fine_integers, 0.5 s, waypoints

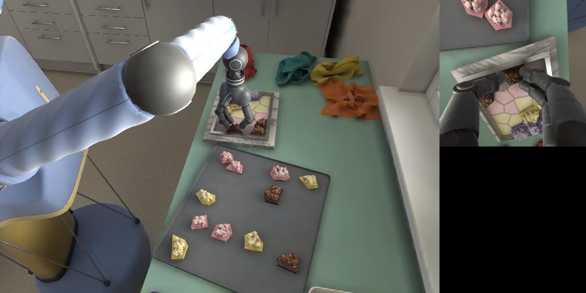R 734 66 67, 0 0 -100, -80 60 0, 25, tips 0 -25 176, 15 22 178, -15 24 178. Base. Camera 634 -766 835, 3 69 -73, 100 -8 -3
73410,6628,6665,14059,-28075,-6,2519,0,-2456,17616,1517,2230,17805,-1517,2394,17806,0,0,0

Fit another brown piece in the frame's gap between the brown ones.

73371,6264,8055,13945,-28133,1,3695,0,-3126,17619,1517,2982,17806,-1517,2978,17809,0,3,-1
